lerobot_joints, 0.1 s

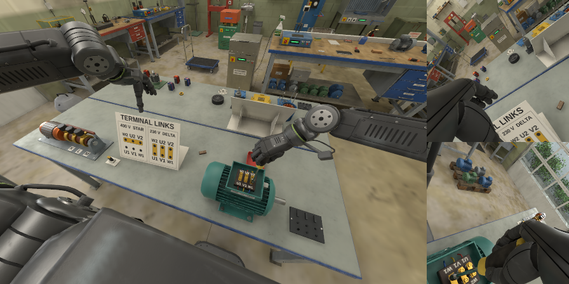R joints 101 40 -108 108 125 -53 -64, 426 -52 394, 7 1 -100, -42 91 -2, 22, tips 12 28 104, 18 61 105, 3 65 104, -10 59 102, -23 60 92. L joints 8 109 4 125 84 -64 53, 443 370 527, 0 0 -100, -98 -21 0, 81, tips 13 10 103, 18 -89 104, 3 -90 105, -11 -90 102, -24 -88 86. Torso joints 936. Base. Camera 126 27 802, 61 21 -77, 33 -94 0
{"right_j1.pos": 101.3, "right_j2.pos": 40.0, "right_j3.pos": -108.2, "right_j4.pos": 107.7, "right_j5.pos": 125.4, "right_j6.pos": -53.2, "right_j7.pos": -63.9, "right_grip.pos": 27, "right_thumb_x.pos": 11.9, "right_thumb_y.pos": 28.4, "right_thumb_z.pos": 104.4, "right_index_x.pos": 17.7, "right_index_y.pos": 61.2, "right_index_z.pos": 104.8, "right_middle_x.pos": 3.2, "right_middle_y.pos": 64.7, "right_middle_z.pos": 104.2, "right_ring_x.pos": -10.5, "right_ring_y.pos": 58.8, "right_ring_z.pos": 102.4, "right_little_x.pos": -23.1, "right_little_y.pos": 60.3, "right_little_z.pos": 91.5, "left_j1.pos": 7.8, "left_j2.pos": 109.0, "left_j3.pos": 3.7, "left_j4.pos": 124.5, "left_j5.pos": 83.5, "left_j6.pos": -64.0, "left_j7.pos": 52.7, "left_grip.pos": 100, "left_thumb_x.pos": 12.6, "left_thumb_y.pos": 10.4, "left_thumb_z.pos": 103.3, "left_index_x.pos": 17.7, "left_index_y.pos": -89.0, "left_index_z.pos": 104.3, "left_middle_x.pos": 3.4, "left_middle_y.pos": -89.5, "left_middle_z.pos": 105.3, "left_ring_x.pos": -10.5, "left_ring_y.pos": -90.1, "left_ring_z.pos": 102.1, "left_little_x.pos": -23.7, "left_little_y.pos": -87.9, "left_little_z.pos": 85.7, "t1.pos": 935.9, "forward.pos": 0.0, "left.pos": 0.0, "turn_left.pos": 0.0}

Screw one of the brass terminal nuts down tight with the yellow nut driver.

{"right_j1.pos": 113.5, "right_j2.pos": 41.3, "right_j3.pos": -122.4, "right_j4.pos": 120.7, "right_j5.pos": 103.3, "right_j6.pos": -31.4, "right_j7.pos": -17.0, "right_grip.pos": 9, "right_thumb_x.pos": 16.3, "right_thumb_y.pos": 54.4, "right_thumb_z.pos": 93.3, "right_index_x.pos": 17.0, "right_index_y.pos": 45.1, "right_index_z.pos": 100.5, "right_middle_x.pos": 3.6, "right_middle_y.pos": 56.5, "right_middle_z.pos": 102.2, "right_ring_x.pos": -10.5, "right_ring_y.pos": 58.7, "right_ring_z.pos": 102.5, "right_little_x.pos": -23.1, "right_little_y.pos": 60.8, "right_little_z.pos": 91.5, "left_j1.pos": 7.0, "left_j2.pos": 109.2, "left_j3.pos": 4.2, "left_j4.pos": 124.1, "left_j5.pos": 83.7, "left_j6.pos": -63.7, "left_j7.pos": 52.6, "left_grip.pos": 100, "left_thumb_x.pos": 12.6, "left_thumb_y.pos": 10.4, "left_thumb_z.pos": 103.3, "left_index_x.pos": 17.7, "left_index_y.pos": -89.0, "left_index_z.pos": 104.3, "left_middle_x.pos": 3.4, "left_middle_y.pos": -89.5, "left_middle_z.pos": 105.2, "left_ring_x.pos": -10.6, "left_ring_y.pos": -90.1, "left_ring_z.pos": 102.1, "left_little_x.pos": -23.7, "left_little_y.pos": -87.9, "left_little_z.pos": 85.7, "t1.pos": 935.4, "forward.pos": -0.1, "left.pos": 0.0, "turn_left.pos": 0.0}
